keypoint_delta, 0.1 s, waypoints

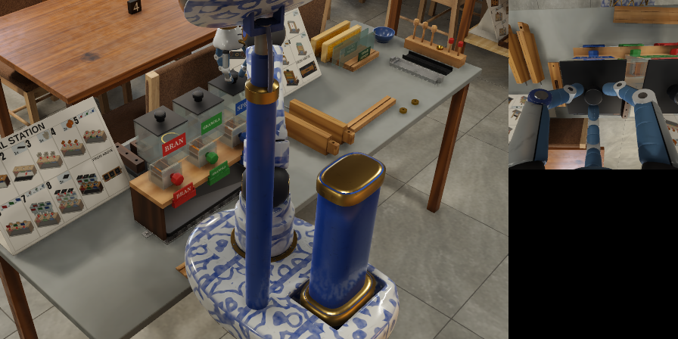R -50 964 1660, 7 100 -5, -96 6 -28, 33, tips 0 -25 145, 22 12 145, -20 12 145. Base. Camera 1342, 1 62 79, 100 -1 0

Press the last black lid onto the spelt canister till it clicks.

R500498499510499504491500499t500496501i503502501m495502501 B500500500
